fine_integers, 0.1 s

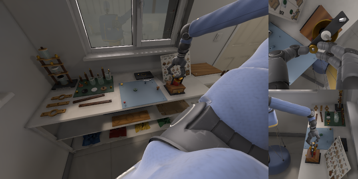R 413 -794 176, 0 0 -100, -99 -14 0, 18, tips 0 -22 159, 15 19 160, -15 19 160. Base. Camera 116 -63 628, 57 -48 -66, -65 -76 0
41254,-79412,17578,-23713,20595,-55,1808,0,-2169,15867,1517,1917,16003,-1517,1862,16009,0,0,0

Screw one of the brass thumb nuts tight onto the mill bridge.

41195,-79389,17605,-21534,22870,-34,1072,0,-1937,15868,1517,1417,16003,-1517,1361,16009,-4,-1,-3
